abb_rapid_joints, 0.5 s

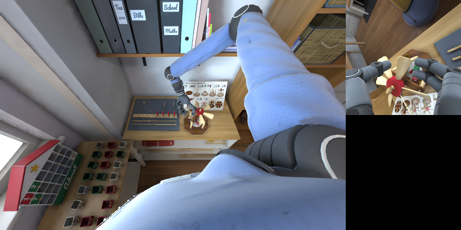R joints 99 35 -136 98 -75 22 118, 590 -374 228, -51 -19 -84, 74 41 -54, 53, tips 0 -41 168, 15 34 161, -15 34 161. Torso joints 926. Base. Head -23 53. Camera 126 -36 973, 55 -23 -80, -39 -92 0
MoveAbsJ [99.0,35.2,-136.3,98.5,-75.0,22.0,117.6], vmax, fine, tool0;
g_MoveTo 52.7;
Set_thumb [0.0,-41.0,168.2];
Set_index [15.2,34.2,161.1];
Set_middle [-15.2,34.1,160.7];
Set_torso [926.2];
Set_base [0.0,0.0,0.0];
Set_head [-23.1,53.1];

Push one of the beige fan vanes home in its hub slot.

MoveAbsJ [98.5,36.2,-136.2,96.5,-74.8,23.5,116.8], vmax, fine, tool0;
g_MoveTo 46.9;
Set_thumb [0.0,-35.7,160.7];
Set_index [15.2,33.1,159.9];
Set_middle [-15.2,32.7,159.6];
Set_head [-23.0,53.0];
